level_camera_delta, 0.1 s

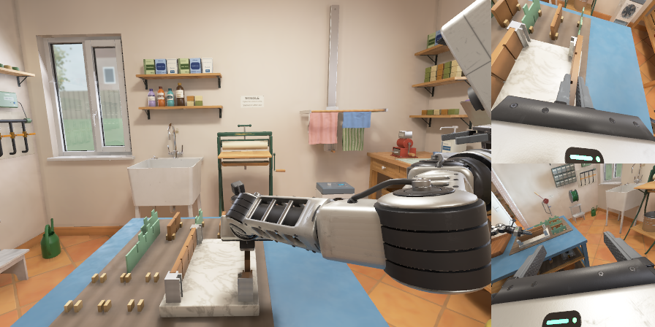R 659 80 854, -93 17 32, 32 0 95, 110. L -2 297 629, -1 60 80, 100 1 0, 12. Base. Camera 403, 0 17 99, 100 2 0

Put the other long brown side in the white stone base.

R500500500 L500505500500500500489 B500500500
